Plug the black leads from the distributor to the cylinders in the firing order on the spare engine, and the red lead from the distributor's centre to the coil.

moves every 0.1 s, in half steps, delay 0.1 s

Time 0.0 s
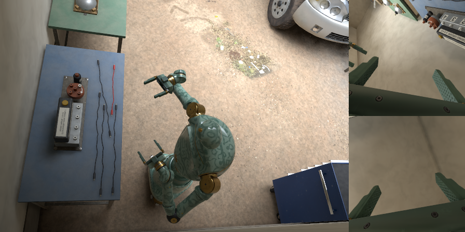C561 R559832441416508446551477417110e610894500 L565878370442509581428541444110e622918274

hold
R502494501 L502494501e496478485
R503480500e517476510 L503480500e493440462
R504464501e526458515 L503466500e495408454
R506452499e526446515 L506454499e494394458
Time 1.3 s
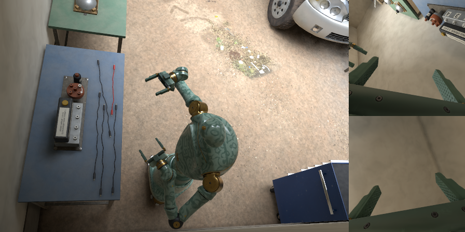C561 R559824441416508446551477417110e615884503 L566870371442509581428541444110e620899265

B502497500
B505493499
B508489498
B511485498
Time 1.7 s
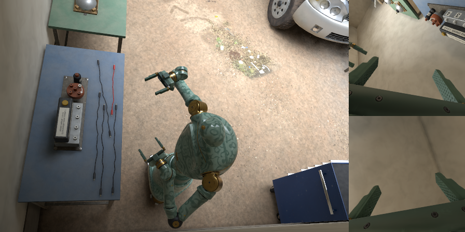C561 R558824443416508446551477417110e614884504 L564870372442509581428541444110e618899267

B513481498
R500500500 B515477497
B518473497
B521471496
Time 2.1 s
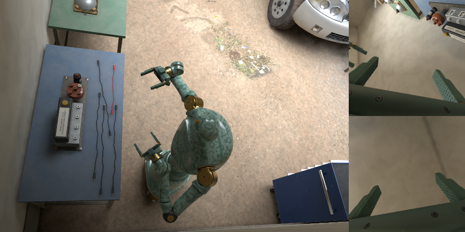C561 R551824451416508447551477417110e608884511 L557870381443509582427541445110e611899274

B523468496
B524465496
B526462495
B528460495
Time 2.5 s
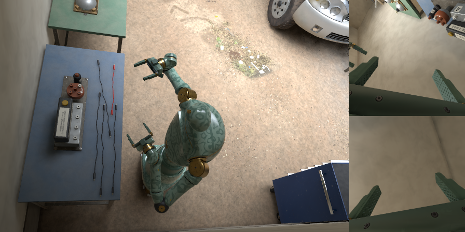C561 R539824466415508448549477416110e598884524 L544870395444509582427541446110e598899287

B529458495
B530456495
B531454494
B531454494
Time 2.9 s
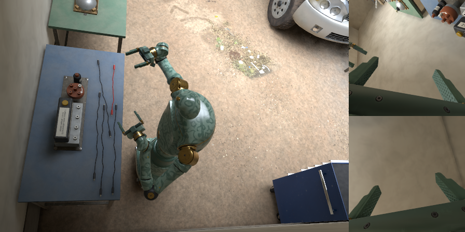C561 R523824487414508449548477415110e581884547 L527870417446509583426541447110e576899310

B532454494
B533453494
B532453494
B532454494
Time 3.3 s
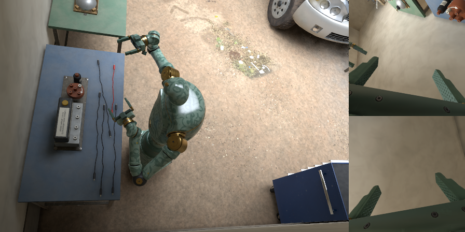C561 R510824505413508451547477414110e571884561 L512870435447509584425541448110e562899324

B531455494
B530456495
B529458495
B528460495
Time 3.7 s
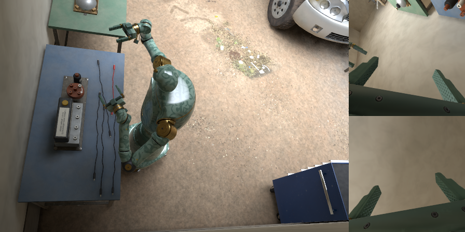C561 R496824526412508452545477414110e557884581 L497870455448509585424541450110e545899344

B527462495
B525464496
B522467496
B520470496
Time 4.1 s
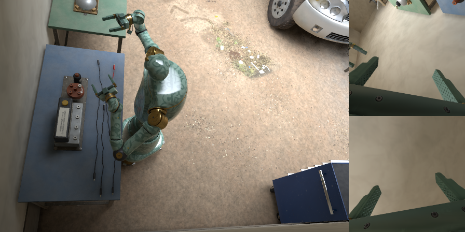C561 R482824545412508454544477413110e543884601 L482870474450509586423541451110e527899364

B518474496
B516477497
B514481498
B511485498
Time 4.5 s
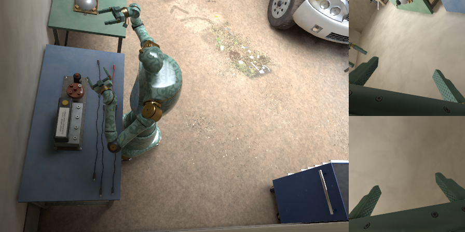C561 R476824554411508454543477413110e538884609 L475870484450509586423541452110e520899373

B508489498
B505492499
hold
hold
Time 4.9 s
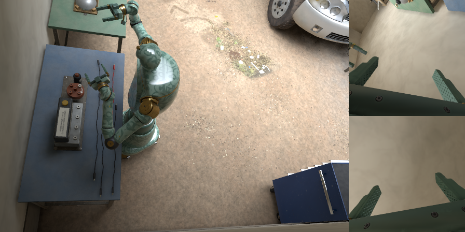C561 R473824559411508455543477412110e535884614 L472870489451509587423541452110e515899378

hold
hold
hold
hold
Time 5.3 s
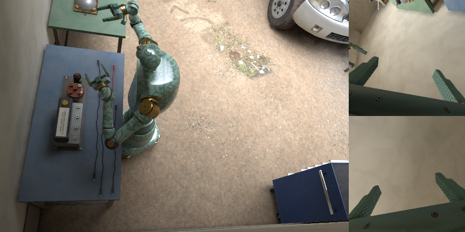C561 R473824559411508455543477412110e535884614 L472870488451509587423541452110e515899378

hold
hold
R501496498 L501496498e499488494
R503484500e512482504 L502484501e494452481
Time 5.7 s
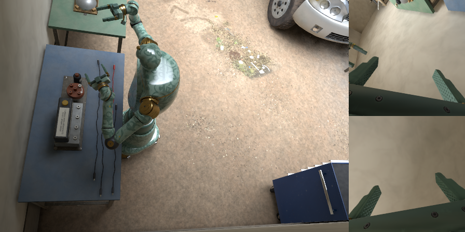C561 R473824559411508455543477412110e535884614 L472870488451509587423541452110e515899378

R504466501e520462507 L504468501e492414474
R504454501e521448509 L506454499e494400475
R503450500e518442509 L503448500e496400479
R500450500e517442508 L498450499e498406483
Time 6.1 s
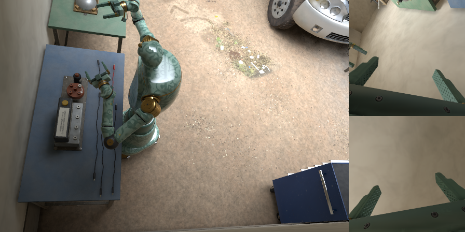C561 R474816559411507455543477412110e538876616 L473862488451508587423541452110e514884374

R497460500e515454504 L498460499e502418487
R497472500e511470498 L500474500e504432491
Re507488498 Le502458494
hold
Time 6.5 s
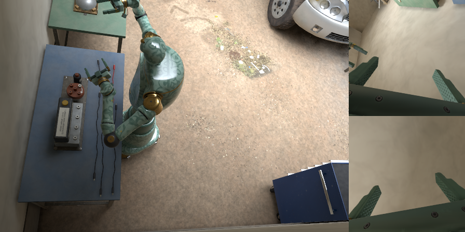C561 R473808559411508455543477412110e541866617 L473854488450508586423541452110e514866371

L498500499
hold
hold
R501498498
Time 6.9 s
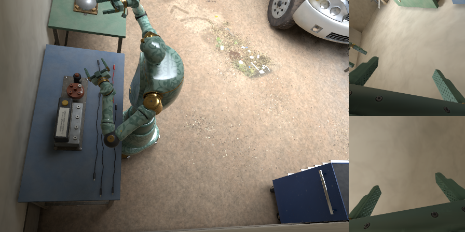C561 R473809559411508455543477412110e542866617 L472854488450509586423541452110e514864370

R501500496500498500500
R501502488500494500500
R503502480498490499500
R505504471497486498500
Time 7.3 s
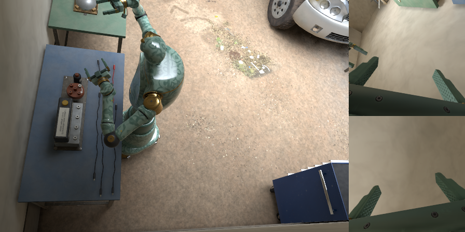C561 R473809557413508452545477414110e541866616 L472854488450509586423541452110e514864370

R505506461497480498500e496502499
R509506452494474498500e496504499
R512506444491470498500e492506497
R517506438490466497500e489506494
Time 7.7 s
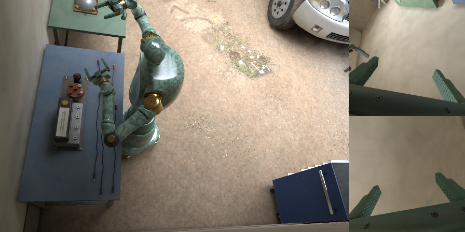C561 R475811546424507436560472425110e539866616 L472854488450509586423541452110e514864370

R521502436485462496500e488506493
R526498432479458494500e486506492
R530494435476458492500e483508492
R533488437472456491500e480508490
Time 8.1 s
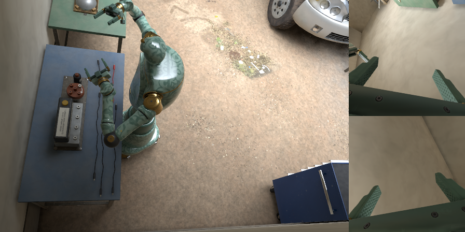C561 R479811533443500418576462447110e537867615 L472854488450509586423541452110e514864370

R532480441465456486500e480510490
R526472452460460483500e482508491
R519468459456462479500e480510490
R506468469452466471500e478510486
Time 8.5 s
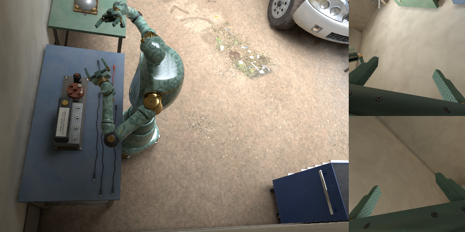C561 R486805521472477407580441491110e532868612 L472854488450509586423541452110e514864370

R490470477449472464500e478510486
R472476484451478458500e478510486
R451488488455484451500e478508486
R433506489458490443500e478506486
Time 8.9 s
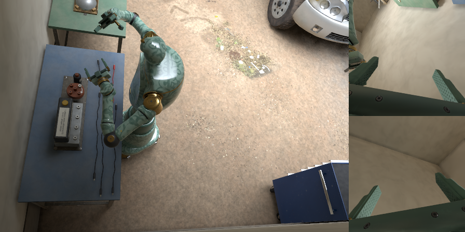C561 R481800517478454414561424525110e528870610 L472854488450509586423541452110e514864370

R415530486463498437500e480506487
R404558480470502430500e480504487
R403588472481506423500e480500487
R407620464492508418500e478500486
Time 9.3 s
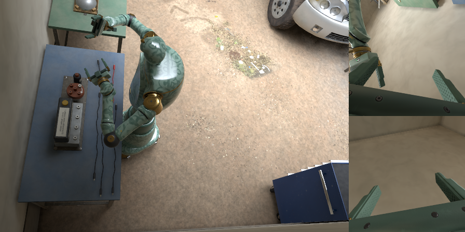C561 R462809513454450427518414547110e523871607 L472854488450509586423541452110e514864370

R420650457504508418500e478498486
R441676453513508417500e478496486
R463698449519508412500e472496481
R488716446526506407500e462498471
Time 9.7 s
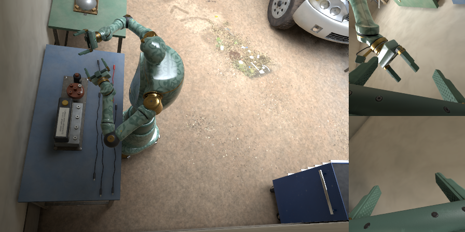C561 R446844503430491429466417545110e518872603 L472854488450509586423541452110e514864370

R515720446532506404500e453498462
R543712453539506409500e447496450
R565692467544506418500e447494447
R582674487553504427500e448490443
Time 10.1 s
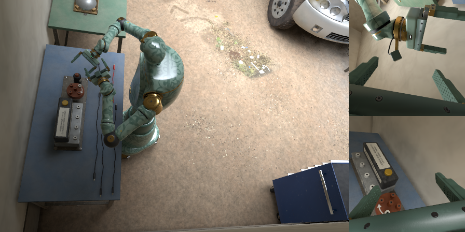C561 R452891492443554438420449530110e509872595 L472854488450509586423541452110e514864370

R588648509558502436500e451486443
R589624528563500447500e454482445
R585602544563498457500e458480446
R574578558564496466500
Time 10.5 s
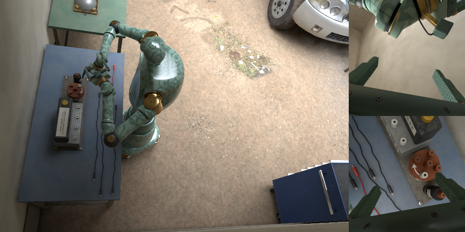C561 R471922495476593472403479515110e499870583 L472854488450509586423541452110e514864370

R560554566561496473500
R548536566556494479500
R536524565555492484500
R527512561548492489500e480482460
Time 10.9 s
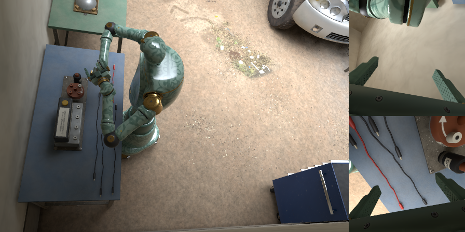C561 R483934509494599514400493505110e492866573 L472854488450509586423541452110e514864370

R517502553542494491500e486486469
R509496547536494495500e487486470
R505494539531494496500e489486474
R503494530525494497500e492490481
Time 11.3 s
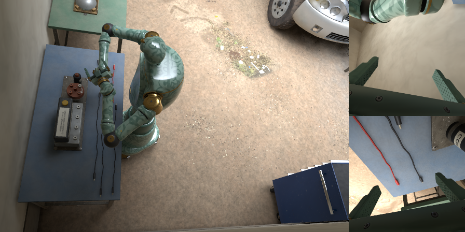C561 R487934522498589546400499497110e488861565 L472854488450509586423541452110e514864370

R500494523518496499500
R499496514511496498500
R500498507506498499500
R502498501
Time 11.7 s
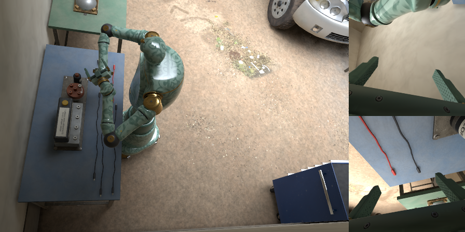C561 R486934525497584554400500494110e487860563 L472854488450509586423541452110e514864370

hold
hold
R500500497 L485502494501494496500
R500500493 L468506483502488494500
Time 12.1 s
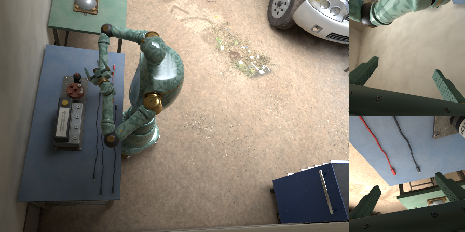C561 R486934525497584554400500494110e487860563 L472854488450509586423541451110e514864370

R500500487 L447512470503480492500
R496500485500500500493 L431516458504472488493
R496502482 L424522448505468486500
R496504482500500500494 L425526443504466485493
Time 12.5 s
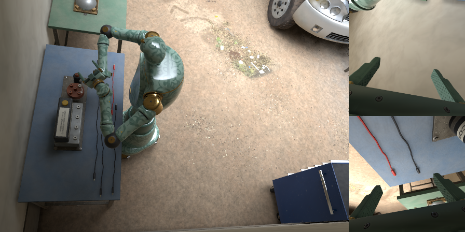C561 R486934522497584554400500494103e486860559 L457858479435511575438550439103e516867370

R496504482 L429532438505466484500
R498504483499500502492 L432536434505466484493
R498506483 L438540430505466484500
R498508483500500500492 L443542427503466482492
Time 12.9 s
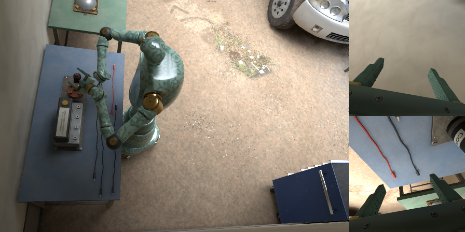C561 R485935518497584554400500494089e486861556 L443865467421517559459558429089e517870369

R499508484 L449546421503466482500
R498508486500500500492 L456552419503468482492
R498510486 L462554418503468482500
R498510486499500502492e504516488 L467556417502468481492
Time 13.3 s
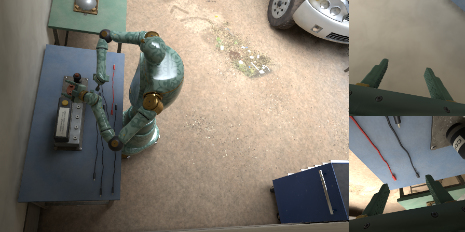C561 R484937515497584555400500494073e485862552 L432876449412527539486564424073e521873368

R498510486e504518491 L476560416502468481500
R497512488500500500492 L481562416502466481492
R497512488 L486566412503466480500
R498512486500500500494 L494566412503468480493
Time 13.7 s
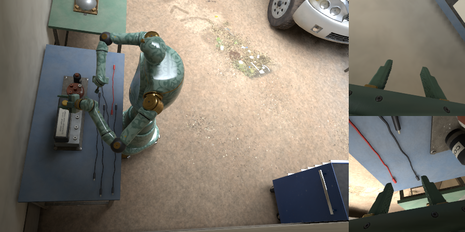C561 R484940512497584555400500495057e486866550 L427890430410540517514565425057e524875366

R500514487 L502568411500470480500
R498514489500500500494 L509568412500470480495
R498516489 L515570414500468480500
R498516489500500500496 L521570413500468480495
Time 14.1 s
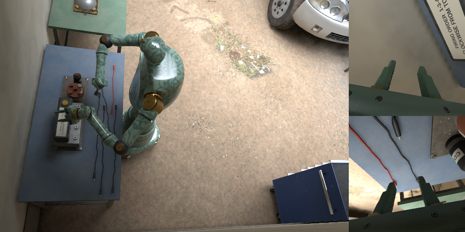C561 R483943509497584555400500495045e487868547 L427905411415553498541562433045e529876364

R498516489 L526568417500470480500
R498516489499500502497 L533570417500470477497
R499518492 L540568417499472479500
R499518492 L545566421499472479500
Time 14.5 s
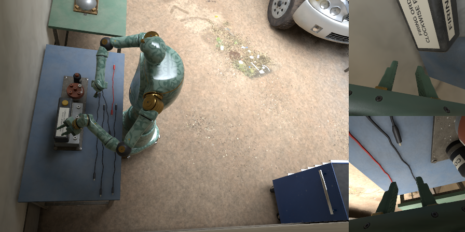C561 R483947507497584555400500495038e488871544 L433921392428566479564553445037e533877362

R500518490 L550564425499472479500
R497518490 L555564424499472479500
R497518490 L560562427499472479500
R499518492500500500497 L565560431497472480500
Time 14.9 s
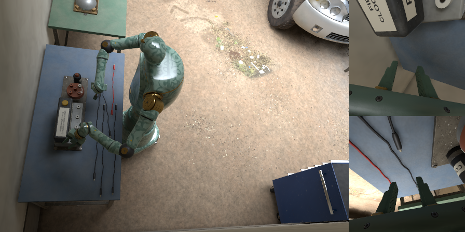C561 R482951505497584555400500495038e489875541 L445936375445576465582541460037e537878360

R499520492 L571558433496474479500
R499520492 L574554436497474478500
R500522493 L578552436499474479500
R499520492 L582550439499474479500
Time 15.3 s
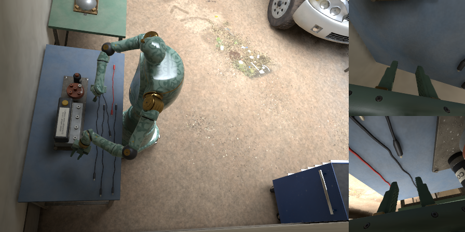C561 R482956503497584555400500495035e491878538 L460948360466582455594527477037e542878358

R499522492 L585546441497474478500
R499522494 L587544445494476478500
R499522494 L587540451496478479500
R499520494 L584532456497478480500
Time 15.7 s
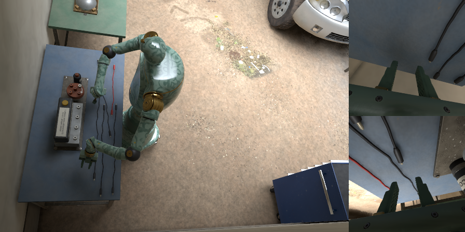C561 R481961501497584555400500495035e494882535 L481960346491585448600509497037e548878356

R499516494 L569524465496482485500
R500512497 L550516477497488488500
L526508489
R500500500 L507502498500498497500
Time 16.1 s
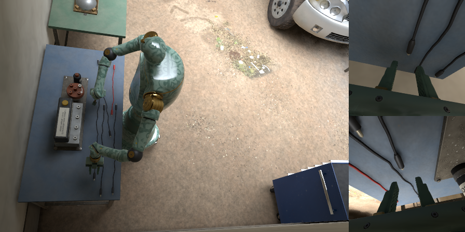C561 R481964500497584555400500495035e495884533 L492964340503584446600500506037e550878355

hold
hold
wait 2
R504506501 L501506498500500500497
R509516502500498500490 L501514496
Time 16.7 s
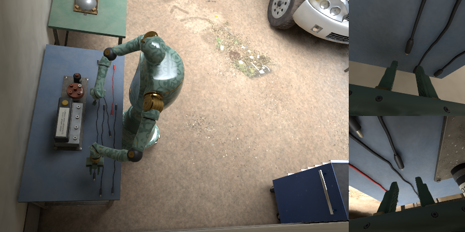C561 R481964500497584554400500495035e495885533 L492964340504584446600499506037e550878356

R510530503 L500526493500500503491
R509540504500496500495 L500536493500500503488
R509540504 L499538494
R505536504 L500536497
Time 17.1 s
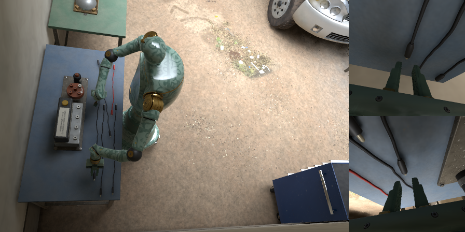C561 R483971501496584555400500493022e499889532 L492971339504584446600500507022e549882358

R500532503 L500532497
R502530501 L501528498
R502524501 L500522500
R502518501 L500516500
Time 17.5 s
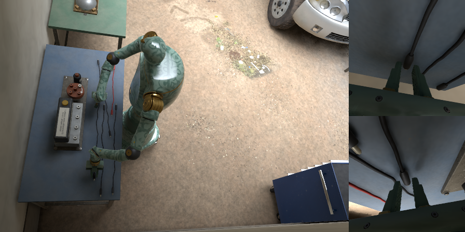C561 R483978501496584554400500493022e501892530 L492977338504584446600500507022e547885360

R502510501 L500508500
hold
hold
R500502500500500500478 L500500500500498500478
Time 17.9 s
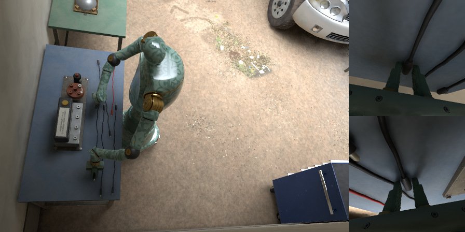C561 R484980501496584554400500493022e502893529 L492980338503584446600500507022e547887362

hold
hold
hold
hold
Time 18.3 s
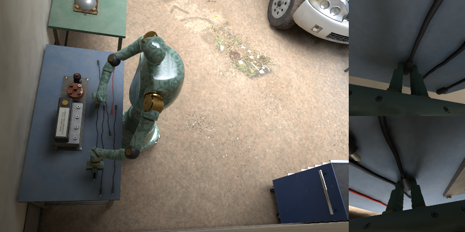C561 R484980501496584555400500493014e503893529 L492980338504584446600500507015e546887362

R500502500
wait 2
R500486500493502502500 L499484504505498504500
R500468500486504505500 L498466509511496506500
R499446502480508507500 L500446517517492510500
R499428502476512509500 L499432524524486515500
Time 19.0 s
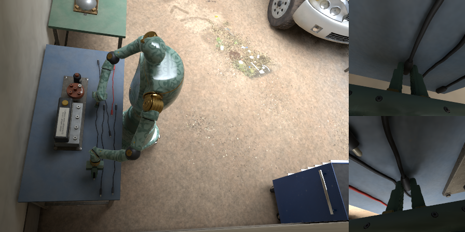C561 R484975501495587549400497495014e498889538 L492975340502587451599503510015e550881357

R499418504470514510500 L499424534528484516500
R500418507469516511500 L496426542531484516500
R497424510469516511500 L495430549532484517500
R498430513469514511500 L495434556531484519500
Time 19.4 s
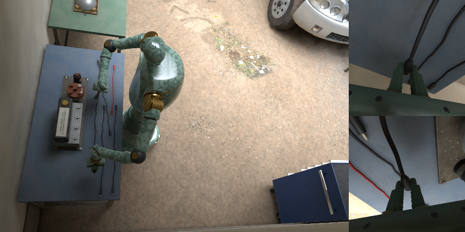C561 R483960502491595531401489505014e493882552 L491961346496594467597511521015e555871351

R497434518469514511500 L493438565531484519500
R496438519467516510500 L493442572531484519500
R496444519467514510500e529488585 L494448578532484517500
R494450521468514513500e536492582 L491452581532484517500
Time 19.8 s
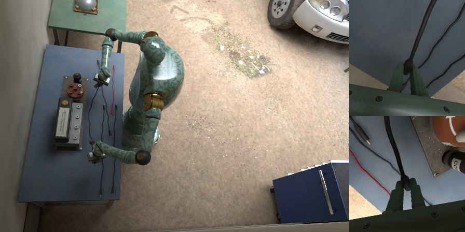C561 R482945505485598509404483520014e495875571 L490947359485598487591519536015e560860347

R496456522468514513500 L492456584531484519500
R493458522468514513500 L492460587531484519500
R495462524468514513500 L491464588531486519500
R495466524469514511500 L490468590531486519500
